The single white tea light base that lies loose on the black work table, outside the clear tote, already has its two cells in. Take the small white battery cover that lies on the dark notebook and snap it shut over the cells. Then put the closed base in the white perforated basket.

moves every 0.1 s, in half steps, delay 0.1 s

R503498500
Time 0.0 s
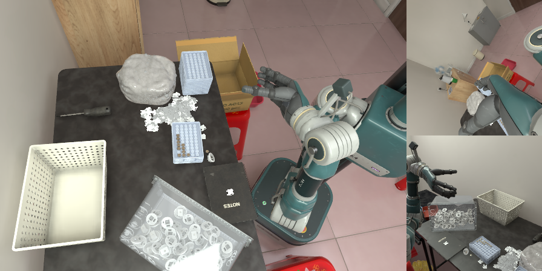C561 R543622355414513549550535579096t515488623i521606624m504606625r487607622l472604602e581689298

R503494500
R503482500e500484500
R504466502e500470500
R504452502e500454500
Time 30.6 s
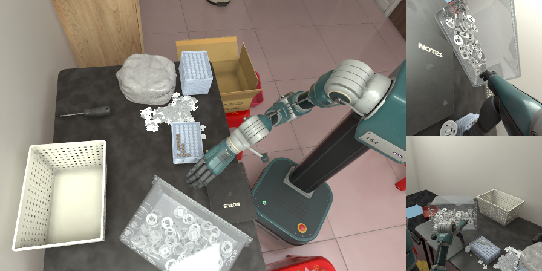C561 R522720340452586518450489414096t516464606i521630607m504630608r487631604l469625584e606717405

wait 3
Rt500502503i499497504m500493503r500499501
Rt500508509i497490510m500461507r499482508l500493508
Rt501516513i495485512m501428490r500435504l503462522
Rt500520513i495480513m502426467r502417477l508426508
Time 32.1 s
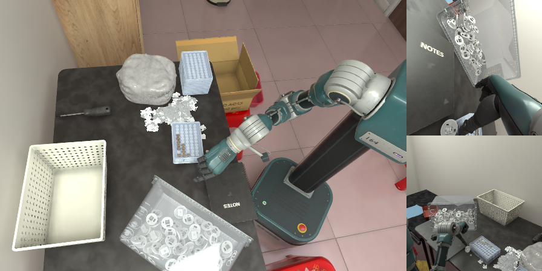C561 R523720341450585517452490413063t515493625i515599626m506543575r490540566l479539560e607717407

R518500529505484511500t500509498i500489493
R518500531505484511500t500508492i500489485
R517500530507484510500t500511486i501489485
R517502530507484510500t500511484i501490489e530468548
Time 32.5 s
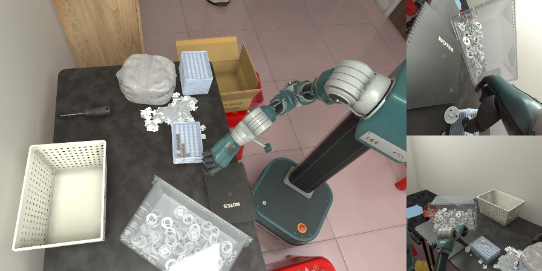C561 R526720347443581514462490408040t515507621i515581615m506543575r490540566l479539560e613712417

R516502528507484510500t501510489i501490496
R516504528505486511500t501512494i500494499
R513504528504486509500t501510498i500495500
R513506528506486508500t500500499i500497499
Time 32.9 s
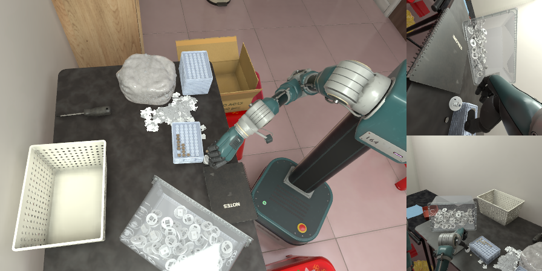C561 R528721353436576511473492404021t516521607i517571608m506543575r490540566l479539560e619705427

R512506526506484508500t500499499i501495498m501500497r500500497l500500498
R510508527507484510500t500499500i500499500m501500500r501500500l501500500
R509508526505486511500t500502500r500500501
R509508526505486511500t501503500l500500501
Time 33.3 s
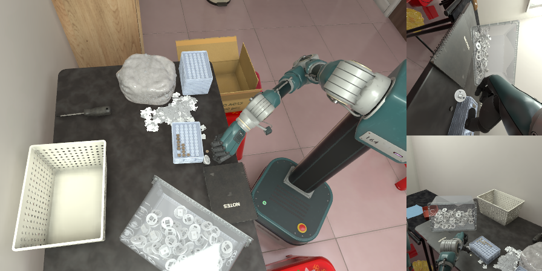C561 R530722359430571507484495401018t516522606i517567607m507543573r490540565l479539559e622695437

R509508526506486508500t500502500i500498500m499500500r500500499
R507508527506484508500i500500501r500500499e503446538
R506510525506484508500t500501500i500498500e503450532
R504510522504488509500i500501500r500500501e500458524
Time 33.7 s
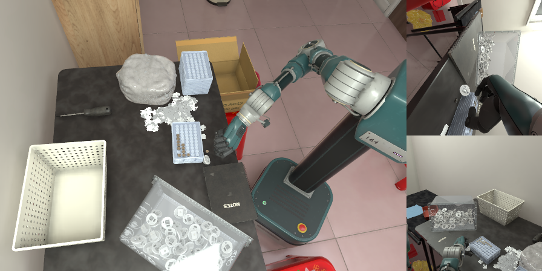C561 R531723364425566502495497400015t517525606i517567608m506543574r490540565l478539559e624684444

R497512517503490508500e493468517
R490514510504494505500e483482510
R484514502e476494505
R480514497e474502502
